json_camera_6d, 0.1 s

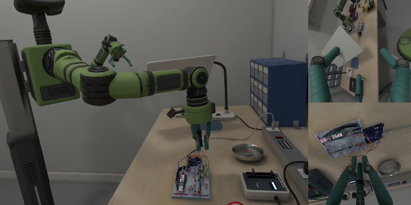R 156 141 725, 15 95 27, -7 -26 96, 16. L -163 -220 1184, 43 65 -63, -88 47 -11, 102. Camera 432, -10 -97 -24
{"right": {"position": [0.156, 0.141, 0.725], "rotation": [-0.985, 0.168, -0.030, -0.074, -0.263, 0.962], "gripper": 0.016}, "left": {"position": [-0.163, -0.220, 1.184], "rotation": [-0.224, -0.599, -0.769, -0.875, 0.471, -0.112], "gripper": 0.102}}

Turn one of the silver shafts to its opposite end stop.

{"right": {"position": [0.158, 0.152, 0.723], "rotation": [-0.980, 0.147, -0.134, -0.165, -0.224, 0.961], "gripper": 0.016}, "left": {"position": [-0.163, -0.220, 1.184], "rotation": [-0.224, -0.599, -0.769, -0.876, 0.470, -0.111], "gripper": 0.102}}
